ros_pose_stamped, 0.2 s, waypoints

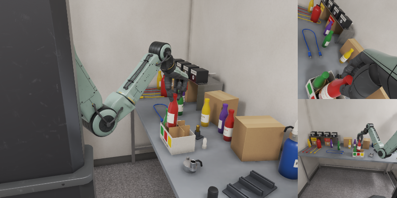R 377 -494 259, 3 -4 -100, 56 -83 5, 15, tips 20 37 148, 31 71 150, 9 71 150, -14 51 68. Base. Camera -533 -154 590, 92 -22 -33, -23 -97 0
pose: {position: {x: 0.3766, y: -0.4943, z: 0.2589}, orientation: {x: 0.956, y: 0.291, z: 0.008, w: 0.023}}
gripper: {position: 0.0148}
thumb: {thumb_x: 0.0201, thumb_y: 0.0372, thumb_z: 0.1481}
index: {index_x: 0.0311, index_y: 0.0709, index_z: 0.1495}
middle: {middle_x: 0.0086, middle_y: 0.0713, middle_z: 0.1502}
ring: {ring_x: -0.0138, ring_y: 0.0514, ring_z: 0.0676}
base: {forward: 0.0000, left: 0.0000, turn_left: 0.000}

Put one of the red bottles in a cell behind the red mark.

pose: {position: {x: 0.3775, y: -0.4936, z: 0.2349}, orientation: {x: 0.956, y: 0.291, z: 0.008, w: 0.024}}
gripper: {position: 0.0010}
thumb: {thumb_x: 0.0220, thumb_y: 0.0608, thumb_z: 0.1401}
index: {index_x: 0.0284, index_y: 0.0592, index_z: 0.1459}
middle: {middle_x: 0.0076, middle_y: 0.0587, middle_z: 0.1440}
ring: {ring_x: -0.0138, ring_y: 0.0508, ring_z: 0.0678}
base: {forward: 0.0001, left: 0.0000, turn_left: -0.001}
